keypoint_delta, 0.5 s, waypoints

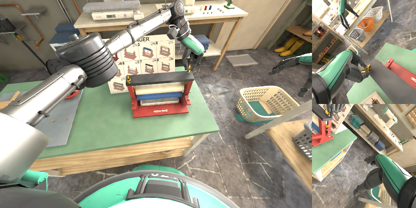R 479 294 303, -1 100 0, -26 0 97, 96, tips 15 -12 123, 21 106 124, 4 106 125, -13 107 122, -28 104 102. L 156 329 435, 1 100 -3, -97 2 26, 4, tips 15 -32 124, 16 -57 125, 7 -45 63, -10 -43 56, -22 -42 51. Base. Head 6 50. Camera 546, -1 82 58, 100 1 0

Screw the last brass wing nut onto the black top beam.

R500500500t500500500r500500500 L500500499493499503506499499t500506500i499493500m500500501r500500501l500500501 B500500500
